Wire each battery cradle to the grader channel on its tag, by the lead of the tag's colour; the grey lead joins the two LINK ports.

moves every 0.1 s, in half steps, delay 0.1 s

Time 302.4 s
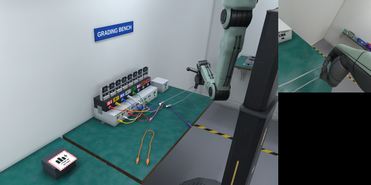C526 R616685648490599502543503590000t523544628i526558629m508554575r486552567e615636532

Rt504529481i506476479
Rr500499501
hold
hold
hold
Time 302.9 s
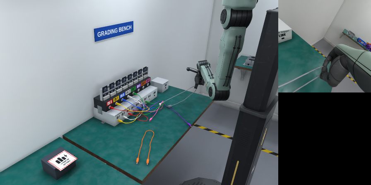C526 R616685648490599501543503590000t523544629i526558629m508554576r486552567e615636532

hold
hold
hold
hold
hold
hold
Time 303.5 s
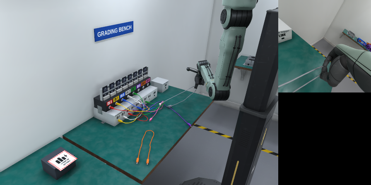C526 R616685648490599501543503590000t523544629i526558629m508554576r486552568e615636532

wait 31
Rt504529480
hold
R501500502500496500500
R501498502501484502500
R504498502500470503500
R504500502500458503500
R504500502500450503500
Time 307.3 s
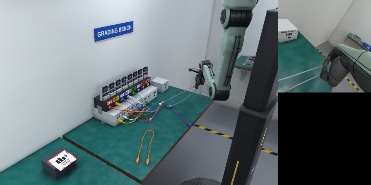C526 R617685648489599500528504596000t523545629i526558629m508554576r486552568e615636532

R504500502501448504500
R504498505501450504500
R504498505500456503500
R504498502500468503500
R503498500500482503500
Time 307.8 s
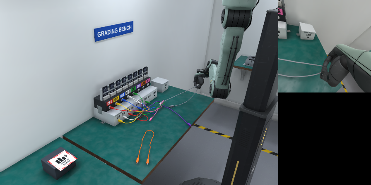C526 R617685649488599494484504599000t523545629i526558629m508554576r486552568e617636538

hold
R500498500500500500500t504527482i506477481
Rt503523486i505480485m500501498r500501498
Rt502519489i504483488m500501497r500501497
Rt501515491i503487491r500501498
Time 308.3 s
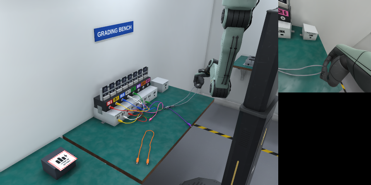C526 R617685649488599494479504598000t523544629i526558629m508555574r486552566e618636540

Rt501514492i502488492m499500500
Ri503488492m500499502r500500501
hold
Rr500500502
Rm500500501
